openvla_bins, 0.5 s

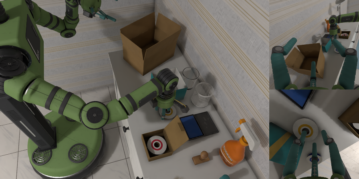R 126 99 898, 4 59 80, -8 80 -59, 49. L -95 -334 871, 85 48 -22, -51 62 -60, 102. Camera 818, 0 -60 -80

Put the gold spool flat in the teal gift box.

128 136 140 127 125 130 123 128 128 128 128 128 128 255
